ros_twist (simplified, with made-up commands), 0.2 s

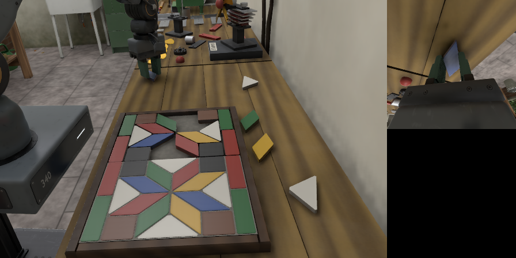R 290 422 15, 0 0 -100, -73 -69 0, 30. Camera 541 -528 365, -12 86 -50, 99 10 -6

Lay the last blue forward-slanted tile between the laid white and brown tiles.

twist: {linear: {x: 0.009, y: -0.020, z: 0.098}, angular: {x: 0.00, y: -0.02, z: -0.13}}
gripper: {position: 0.024}
